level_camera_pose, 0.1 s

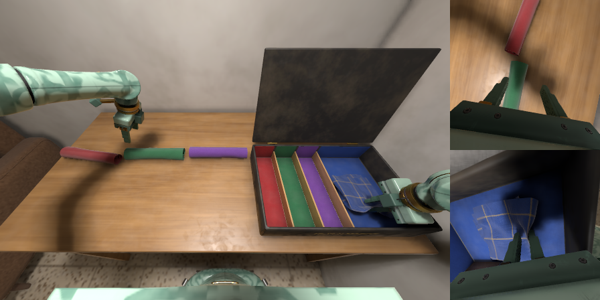R 479 490 176, 1 98 22, 0 22 -98, 17. L -369 410 431, -35 94 1, 1 0 100, 66. Base. Head 0 50. Camera 530, 0 77 64, 100 0 0
R620622294501598522500522402017 L408602358465594501501500600066 B500500500 E500500

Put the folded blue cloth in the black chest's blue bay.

R620622294501598522500522402030 E499500
